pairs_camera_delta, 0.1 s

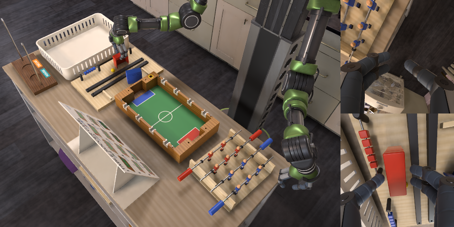R -284 -337 1657, 1 64 77, 62 60 -51, 42, tips 0 -30 145, 12 29 146, -12 29 146. L 432 256 1058, -7 56 83, 92 36 -16, 23, tips 0 21 145, 12 -20 147, -12 -20 147. Base. Camera 2056, 1 -62 -78

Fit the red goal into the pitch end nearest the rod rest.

R: position x=+0 y=+0 z=+0 grip=-6 thumb thumb_x=+0 thumb_y=+4 thumb_z=+0 index index_x=+0 index_y=-5 index_z=+0 middle middle_x=+0 middle_y=-4 middle_z=+0 | L: position x=+0 y=+0 z=+0 rotation rx=+0.1 ry=+0.0 rz=+0.0 grip=+1 thumb thumb_x=+0 thumb_y=+0 thumb_z=+1 index index_x=+0 index_y=+0 index_z=+0 middle middle_x=+0 middle_y=+0 middle_z=+0 | base forward=+0 left=+0 turn_left=+0.0
